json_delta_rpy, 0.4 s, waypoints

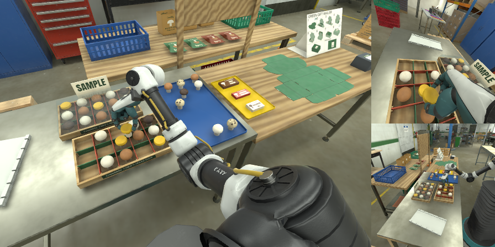R 544 -211 959, -18 20 -96, 75 66 -1, 25, tips 15 18 124, 15 72 125, 6 44 66, -10 41 59, -22 41 54. Base. Head -43 46. Camera 63 -59 1471, 49 -47 -73, -68 -73 2

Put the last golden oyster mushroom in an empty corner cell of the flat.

{"arm": {"position": {"x": 103.9, "y": 131.6, "z": -0.4}, "rotation": {"roll": -0.1, "pitch": -0.5, "yaw": -11.4}, "grip": 0.10, "thumb": {"thumb_x": 0.3, "thumb_y": 5.8, "thumb_z": -0.7}, "index": {"index_x": 0.3, "index_y": -5.4, "index_z": -0.7}, "middle": {"middle_x": 0.0, "middle_y": -0.5, "middle_z": 0.3}, "ring": {"ring_x": -0.1, "ring_y": 0.1, "ring_z": -0.3}, "little": {"little_x": 0.8, "little_y": -0.8, "little_z": 0.9}}, "head": {"pan": 0.1, "tilt": 0.0}}
